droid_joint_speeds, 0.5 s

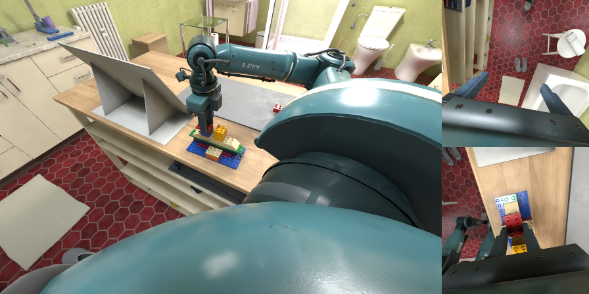R joints 61 72 -57 120 -95 99 28, 378 -322 107, 1 1 -100, 29 -96 0, 31. L joints 113 16 -98 31 -77 108 -150, 611 239 317, 0 0 -100, -25 97 0, 110. Torso joints 398. Base. Head -48 49. Camera 81 -58 462, 44 -48 -76, -74 -67 0

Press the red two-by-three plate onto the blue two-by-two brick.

[-0.04, 0.01, -0.02, -0.01, -0.03, -0.04, -0.02, 1.00, 0.00, -0.01, 0.00, -0.02, 0.00, 0.00, -0.01, 0.00, 0.000, 0.000, 0.000, 0.000, 0.00, 0.00]
